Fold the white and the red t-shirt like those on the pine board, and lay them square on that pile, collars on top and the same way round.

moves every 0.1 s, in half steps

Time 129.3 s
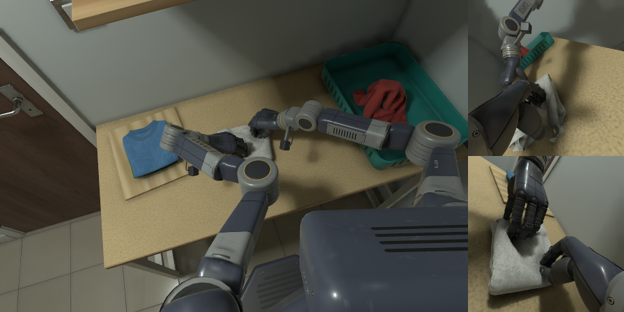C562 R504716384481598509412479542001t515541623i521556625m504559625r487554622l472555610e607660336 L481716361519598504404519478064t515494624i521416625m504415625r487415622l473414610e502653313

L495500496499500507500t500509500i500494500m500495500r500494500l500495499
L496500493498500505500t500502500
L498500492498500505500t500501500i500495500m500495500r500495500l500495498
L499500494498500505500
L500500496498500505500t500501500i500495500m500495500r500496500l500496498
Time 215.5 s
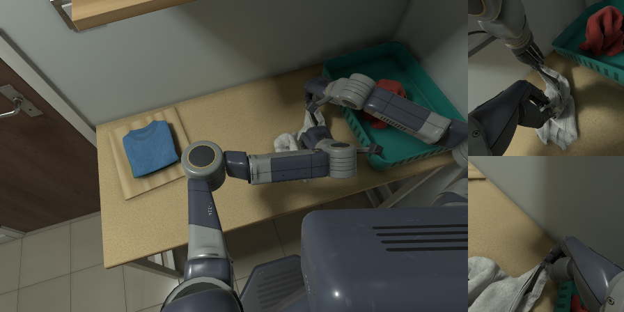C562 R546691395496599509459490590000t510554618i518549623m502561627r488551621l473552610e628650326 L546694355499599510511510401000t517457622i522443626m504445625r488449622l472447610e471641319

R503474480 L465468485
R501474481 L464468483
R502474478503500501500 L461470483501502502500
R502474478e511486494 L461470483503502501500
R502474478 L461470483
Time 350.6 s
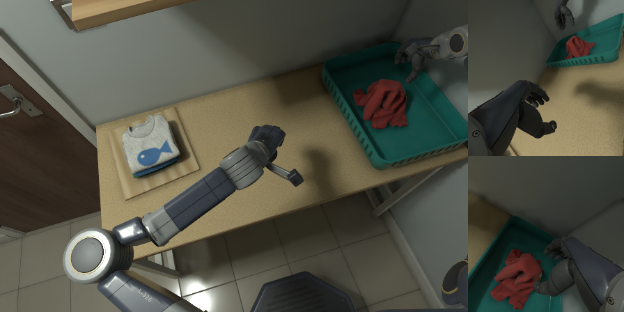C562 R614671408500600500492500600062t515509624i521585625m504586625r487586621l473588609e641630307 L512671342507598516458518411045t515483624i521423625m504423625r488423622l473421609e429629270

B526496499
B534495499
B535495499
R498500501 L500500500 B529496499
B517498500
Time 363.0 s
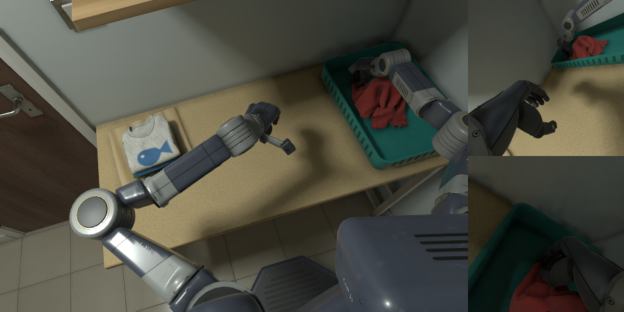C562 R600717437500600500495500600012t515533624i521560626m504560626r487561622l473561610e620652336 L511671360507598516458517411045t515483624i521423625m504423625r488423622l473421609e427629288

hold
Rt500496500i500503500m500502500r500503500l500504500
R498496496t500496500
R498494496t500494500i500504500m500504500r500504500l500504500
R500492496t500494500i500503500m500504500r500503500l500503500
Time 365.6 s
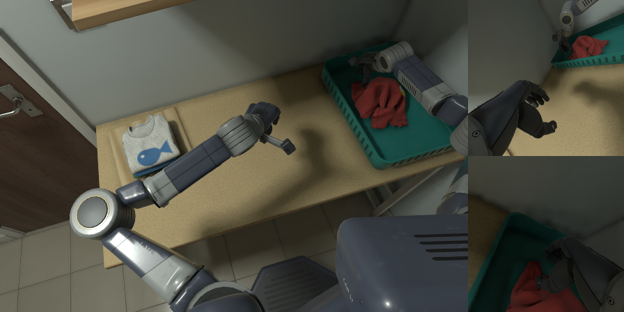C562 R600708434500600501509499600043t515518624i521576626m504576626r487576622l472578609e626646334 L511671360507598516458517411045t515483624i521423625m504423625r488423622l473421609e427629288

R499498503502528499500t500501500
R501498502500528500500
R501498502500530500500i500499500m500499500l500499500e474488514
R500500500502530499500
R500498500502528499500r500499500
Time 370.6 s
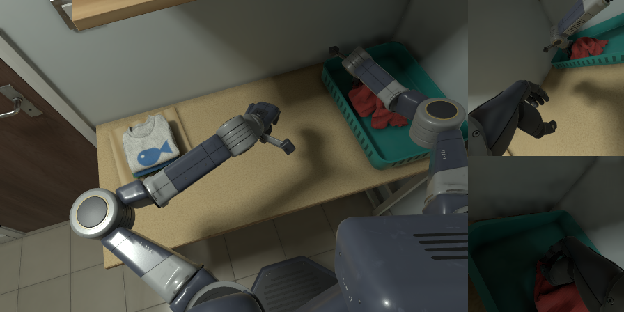C562 R599715435503600502574497568000t517544622i521558626m504557625r487551621l472553609e605646342 L510671360507598516458517411045t515483624i521423625m504423625r488423622l473421609e427629288

R502478495
R502478495m501493497
R500480496
R498482496
R500486496t501517492
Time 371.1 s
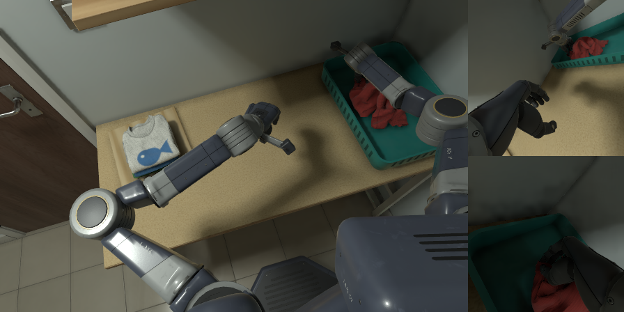C562 R599710434503600502574497568000t517543622i522558626m504556625r487551621l472553609e607644342 L511671360507598516458517411045t515483624i521423625m504423625r488423622l473421609e427629288

R500490496
hold
hold
hold
hold
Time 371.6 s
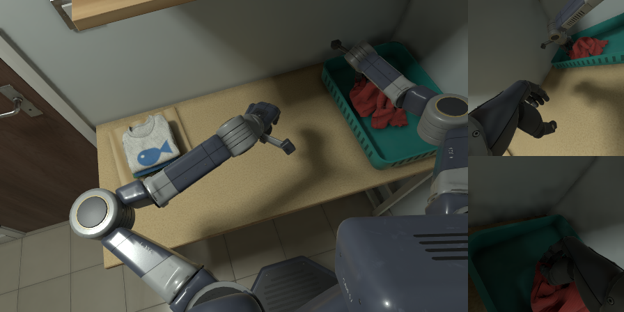C562 R599709434503600502574497568000t517543622i522558626m504556625r487551621l472553609e607643342 L511671360507598516458517411045t515483624i521423625m504423625r488423622l473421609e427629288

hold
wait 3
R502488492502498499500 L498498496
R505476488502494499500 L495498496
R508462485504492498500 L494498494502502499500
R508450482504490498500e536468492 L491498491
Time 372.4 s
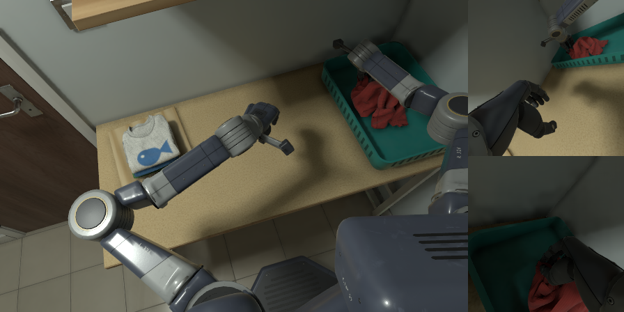C562 R600704433503600504571495570000t517543622i522558626m504556625r487551621l472553609e613640340 L510671360508598516457518411045t515483624i521423625m504423625r488423622l473421609e427629287

R510442476503488496500 L488498491502502499500
R511434474504488495500 L487498489
R510432472505486497500 L486498487502502499500
R512434471505486497500 L486496487
R512436473504486495500e537464475 L484496488502502499500
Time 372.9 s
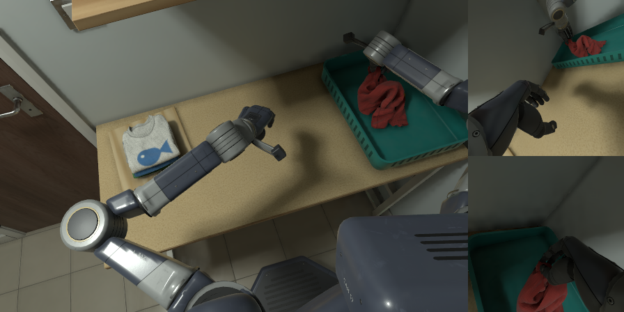C562 R603687426506599509561489578000t517543622i522558626m504556625r487551621l472553609e627630334 L506671357509598518456520412045t515483624i521423625m504423625r488423622l473421609e423630283

R511434474504486495500e535462472 L485496485
R510434472507486496500e534462470 L482496485502502499500
R509436470509486495500e535468467 L482496485504504498500
R510438467511484494500e540490465 L482496483504504498500
R511438469513484495500e542500461 L481494481504504498500
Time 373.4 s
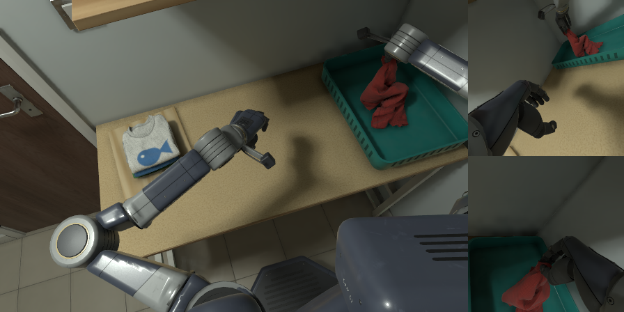C562 R606669419510598518549480585000t517543622i522558626m504556625r487551621l472553609e638622325 L502670354510597520454522414045t515483624i521423625m504423625r488423622l473421609e419632276

R512438468516484496500e541510462 L480494479504504498500
R512436468517484493500e538510461 L480494477504504498500
R511438469515484494500e533496459 L479494475504504498500
R511438469515484494500e529484457 L477494474504504498500
R510438467515486494500e528484455 L478494476504504498500
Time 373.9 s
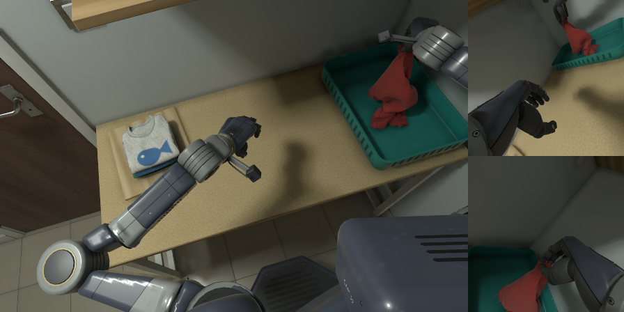C562 R610652411511593534534465587000t517544622i522558626m504556625r487551621l472553609e649621312 L496668348513597523451526417045t515483624i521423625m504423625r488423622l473421609e415634265

R510438467515486494500 L479494475503506496500
R511440469515484494500r500499500e525512462 L479494477503504496500
R510440467515484494500e525520462 L479494477504504498500
R510440467516484496500e521508459 L481494478504504498500
R510440467516484496500e519500455 L481494481504504498500
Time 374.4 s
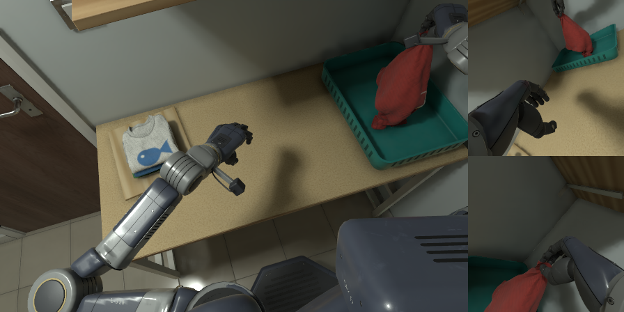C562 R612637404510587547520452585000t517544622i522557626m504556625r487551621l472553609e656622300 L491667342516595525449530420045t515483624i521423625m504423625r488423622l473421609e412638254

R509438466517486498500e518500454 L482496483504504498500
R506436465518486499500e516502455 L482496485504504498500
R506432465518486499500e516506455 L483494486
R508432464518486499500e513506457 L483494486502502499500
R507432462518486499500e511506458 L483496486502502499500
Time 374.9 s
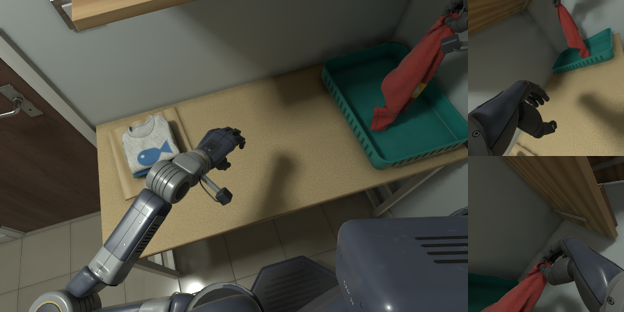C562 R614617395504577564507436577000t517544621i522557626m504555625r487550621l472553609e660622286 L486665338519594527446533422045t515483624i521423625m504423625r488423622l473421609e412641246

R504432461519486501500e509506459 L483496486502502499500
R502432462519486501500t501517493l500499500 L483496486502504499500
R501434465518486499500e507524480 L483496486504504498500
R500440466518486499500i498484494e505546504 L484496488
R499444469519488501500e503562521 L487496489501502497500
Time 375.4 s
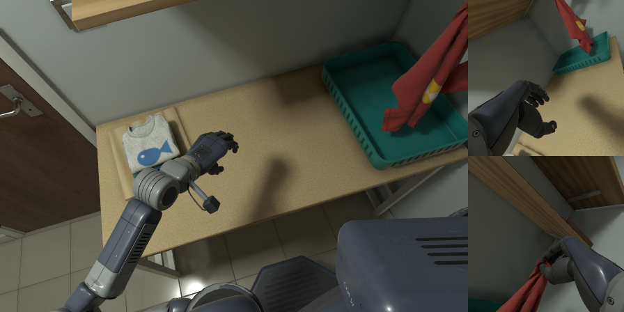C562 R614598385494564576497424564000t517544622i522558626m504555625r487550621l472552609e662628280 L481664335521593529445536425045t515483624i521423625m504423625r488423622l473421609e412646240

R498450471519486501500t501517492e496554527 L487496489501504497500
R496458475516486500500m500494497e496546523 L487498489502504499500
R490462478514486501500e497530515 L486498487504502498500
R481466478512484500500 L485500485504502498500
R463470474507482501500r500499500 L485500485504504498500
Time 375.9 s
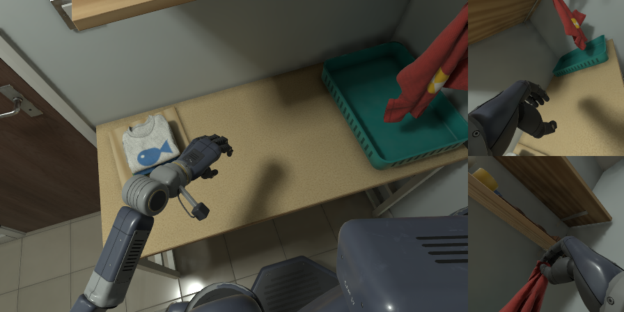C562 R612587380484553583490415552000t517544622i521558626m504555625r487550621l472552609e662638285 L478664333523592530444538427045t515483624i521423625m504423625r488423622l473421609e414650234

R448472471505482502500 L486500487504504498500
R435474472505482502500e498486517 L487500489503504496500e505510484
R427478471505482502500e496484518 L489500488501504497500e504508486
R426484472505482502500e495488523 L492500489502504499500
R428490473504482503500e494488526 L493498492504502498500
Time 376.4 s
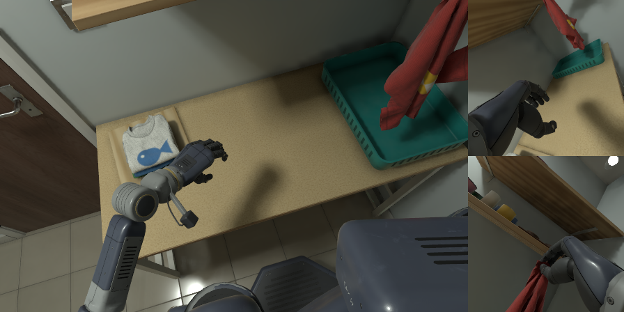C562 R593580372468548582482412545000t517544622i521558626m504555624r487550621l472552609e661635290 L474664330527591532442541430045t515483624i521423625m504423625r488423622l473421609e415655230

R431494478501484502500e493484524 L496498497502502499500
R435496481500486500500e492476523
R435500481499488498500 L501500497
R437500480499488498500
R437502480497488499500
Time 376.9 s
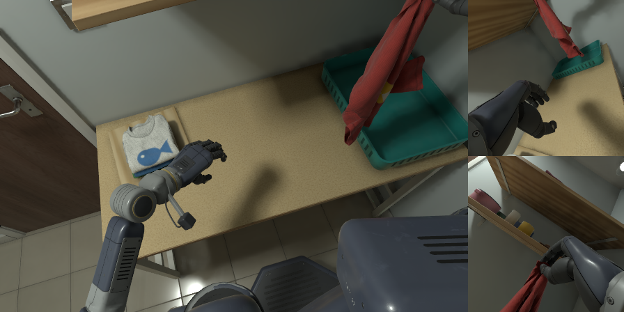C562 R574579367457548576476413542000t517544622i521558626m504555624r487549621l472552609e658629296 L474664329527591532441542431045t515483624i521423625m504423625r488423622l473421609e416655229

R435502481496490497500e485466526
R435506481496490497500e485470526
R434506479497488499500e480474531
R434510479499488498500e475480538
R435512481499490498500e469496556
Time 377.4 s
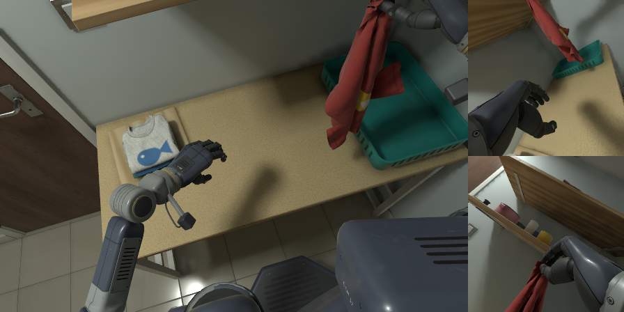C562 R557581362451551571471414542000t517544622i521558626m504555624r487549621l472552609e653622305 L474664329527591532441542431045t515483624i521423625m504423625r488423622l473421609e416655229

R441514484497490499500e461512567
R449514487497490499500e460516560
R463512486e468514545
R475508488500496500500e478512530
R489502492e487504514
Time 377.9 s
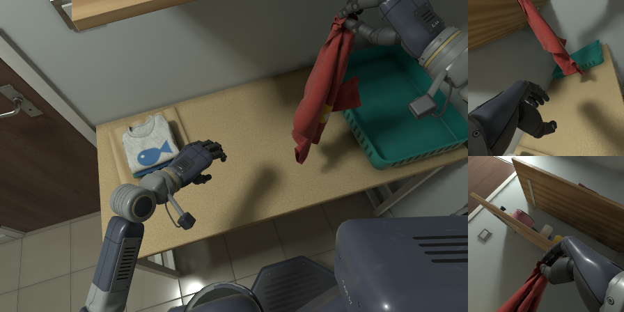C562 R542585358446553565466415541000t517544622i521558626m504555624r487549621l472552609e644625319 L474664329527591532441542431045t515483624i521423625m504423625r488423622l473421609e416656229

R498500496e496502505
hold
hold
hold
hold
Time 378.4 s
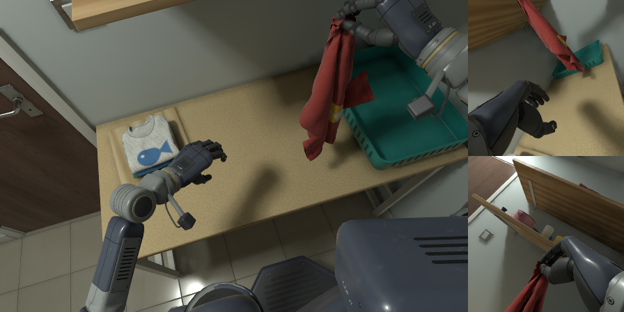C562 R542585358446553565466415541000t517544622i521558626m504555624r487549621l472552609e644625320 L474664329527591532441542431045t515483624i521423625m504423625r488423622l473421609e416656229

R504500498
hold
hold
hold
hold
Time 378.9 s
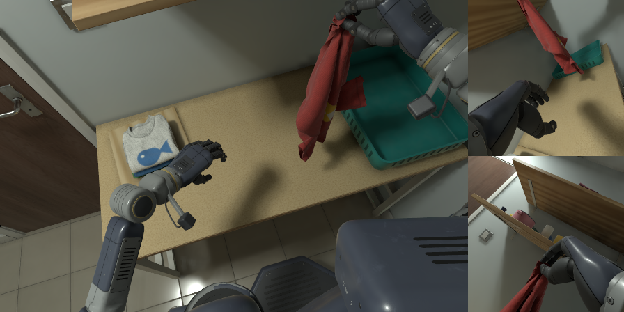C562 R542586358446553565466415541000t517544622i521558626m504555624r487549621l472552609e644625320 L474664329527591532441542431045t515483624i521423625m504423625r488423622l473421609e416656229

hold
hold
hold
hold
hold
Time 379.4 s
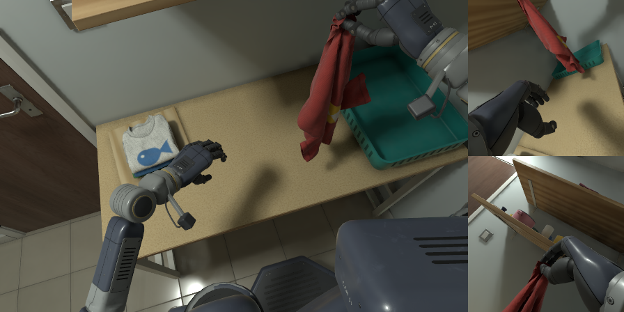C562 R542586358446553565466415541000t517544622i521558626m504555624r487549621l472552609e644625320 L474664329527591532441542431045t515483624i521423625m504423625r488423622l473421609e416656229

hold
hold
hold
hold
hold
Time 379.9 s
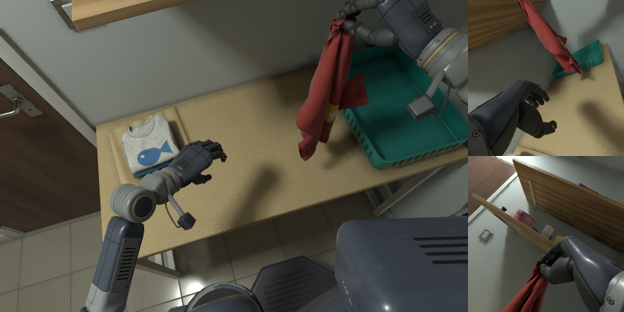C562 R542586358446553565466415541000t517544622i521558626m504555624r487549621l472552609e644625320 L474664329527591532441542431045t515483624i521423625m504423625r488423622l473421609e416656229

hold
hold
hold
hold
hold
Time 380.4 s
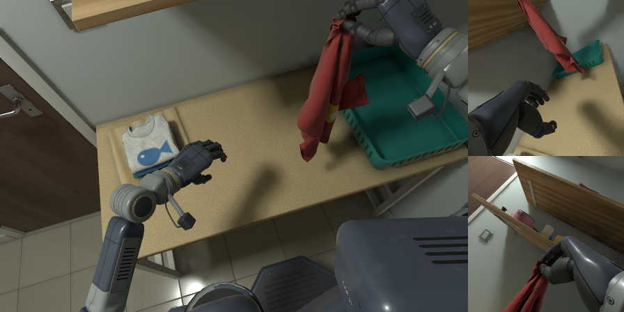C562 R542586358446553565466415541000t517544622i521558626m504555624r487549621l472552609e644625320 L474664329527591532441542431045t515483624i521423625m504423625r488423622l473421609e416656229

hold
hold
hold
hold
hold
